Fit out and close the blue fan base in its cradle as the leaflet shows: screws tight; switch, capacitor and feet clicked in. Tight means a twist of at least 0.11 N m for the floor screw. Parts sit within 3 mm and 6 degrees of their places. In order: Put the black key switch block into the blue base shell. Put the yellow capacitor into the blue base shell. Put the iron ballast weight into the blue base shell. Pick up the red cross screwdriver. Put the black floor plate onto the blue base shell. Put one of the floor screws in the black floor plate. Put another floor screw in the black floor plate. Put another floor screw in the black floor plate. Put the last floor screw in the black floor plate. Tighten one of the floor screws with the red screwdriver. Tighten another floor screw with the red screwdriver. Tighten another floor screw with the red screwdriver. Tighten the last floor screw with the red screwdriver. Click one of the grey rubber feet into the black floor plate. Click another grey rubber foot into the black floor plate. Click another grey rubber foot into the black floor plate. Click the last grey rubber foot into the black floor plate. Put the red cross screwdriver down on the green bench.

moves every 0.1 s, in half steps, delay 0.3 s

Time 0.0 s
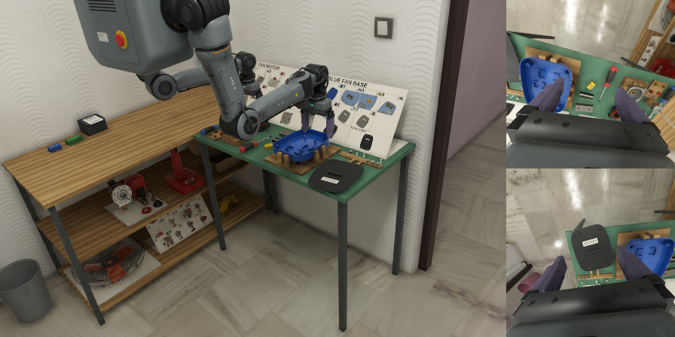C530 R539673593500600500425500566094e475626530 L477675665500600500425500566094e400621618

hold
B500500497
B501500489
B502500478
B502499467
B503499458
B503499449
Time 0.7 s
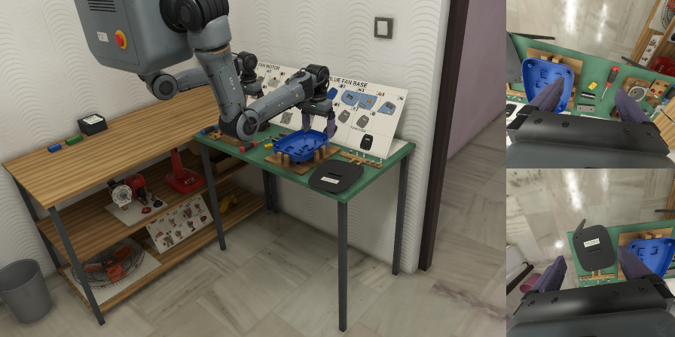C530 R540673589500600500427500569094e474626528 L481676663500600500428500569094e402621619

B504499441
B505498434
B505498429
B505498425
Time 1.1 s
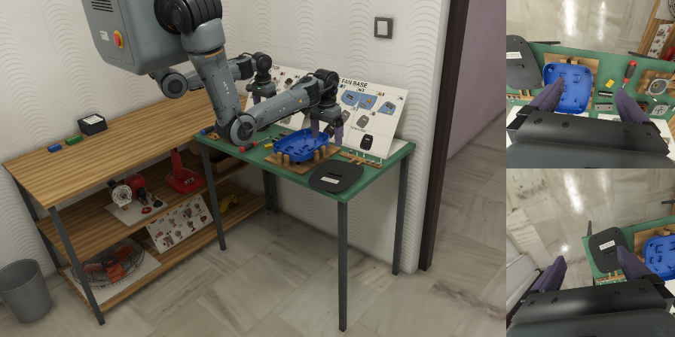C530 R546673570500600500439500579094e471626520 L498675652500600500439500579094e414621620

B505498423
B505498422
B505499423
B505499425
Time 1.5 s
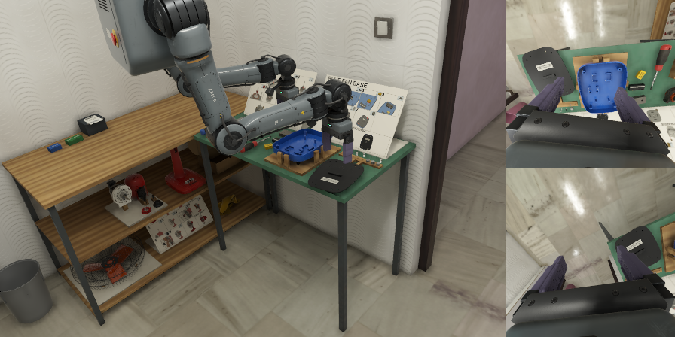C530 R549673540500600500458500591094e464626508 L521676631500600500458500591094e431621619

B505498429
B504498434
B504499441
B504499449
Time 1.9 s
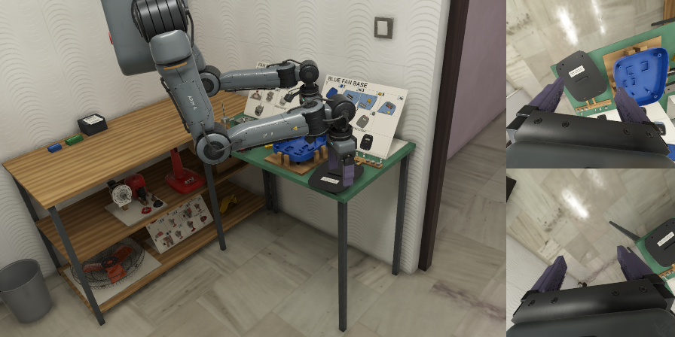C530 R544673510500600500480500598094e454626498 L538676604500600500480500598094e448621613

B503499458
B502499468
B501500479
B501500489
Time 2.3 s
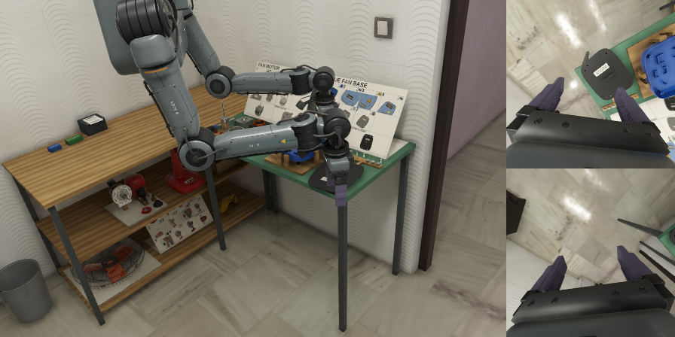C530 R538673491500600500495500600094e448626493 L546676586500600500495500600094e457621608

hold
hold
hold
hold
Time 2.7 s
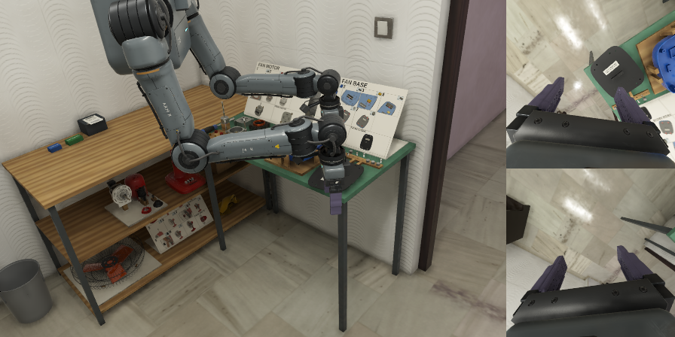C530 R535673485500600500500500600094e444626491 L548675579500600500500500600094e461621605

hold
R497500486500524500460 L491504527500486500460
R495502469500550500460 L480508556500470500460
R490504459500572500460 L470514579500456500460
R489504451500586500500 L467514591500450500500
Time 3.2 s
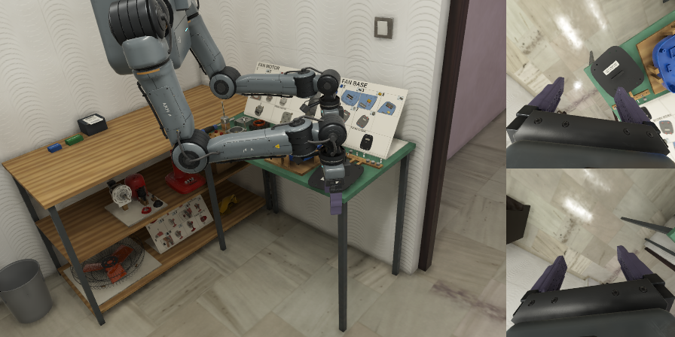C530 R535673485500600500502500600094e444626491 L548675579500600500499500600094e460621606

R489504445500594500500 L466514599500446500466
R492504443500596500460 L466514601500444500500
R492502443500596500462 L466516599502444500500
R489502445500594500500 L464516599502444500500
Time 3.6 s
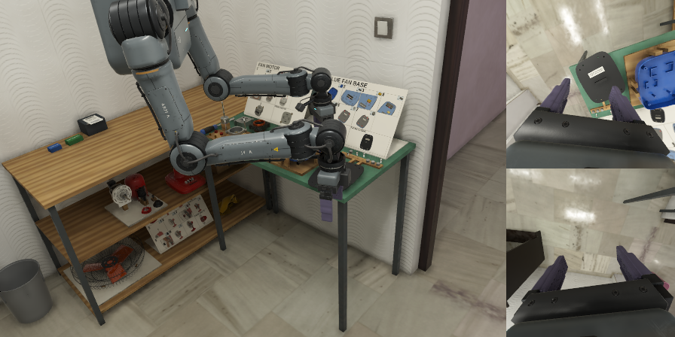C530 R533674475500600500557500582077e444626487 L541678597500600500466500594058e450625612

R489504445498594502500 L464514599500446500500
R489504445498596502500 L464516601500446500500
R489502445500594500500 L466514599502446500500
R489504445500594500500 L466514601502444502500
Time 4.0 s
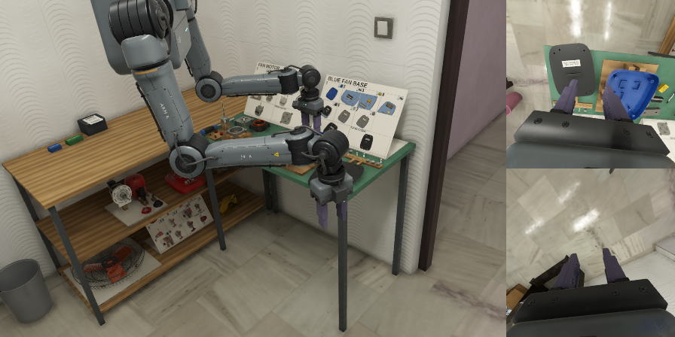C530 R530675462500600501597500523032e445625482 L533682619500600500430500571046e442627617

R491504447500590500500 L464516601500444502500
R493502451498584500500 L466516599500446500500
R492502459498566500500 L464516599502446500500
R495502473500546500500 L466514599502446500500
